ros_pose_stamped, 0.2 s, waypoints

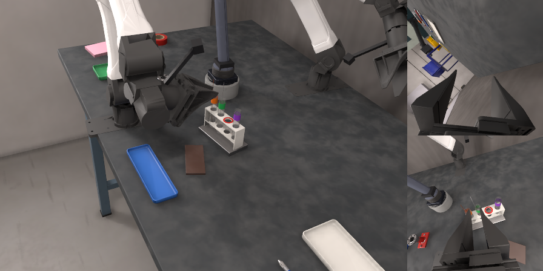R 199 -126 141, -12 85 -51, 99 12 -5, 20. L 287 333 117, 79 -25 -56, -9 85 -52, 75. Camera 903 -455 614, -72 33 -61, 37 93 5
right_pose: {position: {x: 0.1989, y: -0.1260, z: 0.1410}, orientation: {x: -0.586, y: -0.642, z: -0.314, w: 0.382}}
right_gripper: {position: 0.0205}
left_pose: {position: {x: 0.2866, y: 0.3332, z: 0.1171}, orientation: {x: -0.159, y: 0.869, z: -0.221, w: 0.414}}
left_gripper: {position: 0.0750}

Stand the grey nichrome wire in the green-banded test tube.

right_pose: {position: {x: 0.2044, y: -0.1443, z: 0.1525}, orientation: {x: -0.590, y: -0.639, z: -0.314, w: 0.381}}
right_gripper: {position: 0.0625}
